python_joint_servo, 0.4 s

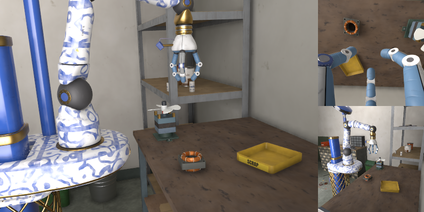R joints 36 6 40 101 -5 75 -56, 445 3 300, 0 -2 -100, 48 88 -2, 50, tips 0 -40 147, 26 15 147, -26 15 147. Torso joints 513. Base. Camera 117 -959 420, 22 95 -21, 97 -24 -5
arm.servo_j([0.620, 0.109, 0.691, 1.763, -0.087, 1.301, -0.983])
arm.gripper.move(0.050)
arm.move_thumb(0.000, -0.040, 0.147)
arm.move_index(0.026, 0.015, 0.147)
arm.move_middle(-0.026, 0.015, 0.147)
torso.move(0.513)
base.move(0.000, 0.000, 0.000)

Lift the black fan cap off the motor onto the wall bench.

arm.servo_j([0.416, 0.153, 0.760, 1.738, -0.112, 1.299, -0.545])
arm.gripper.move(0.019)
arm.move_thumb(0.000, -0.026, 0.145)
arm.move_index(0.016, 0.009, 0.143)
arm.move_middle(-0.016, 0.009, 0.143)
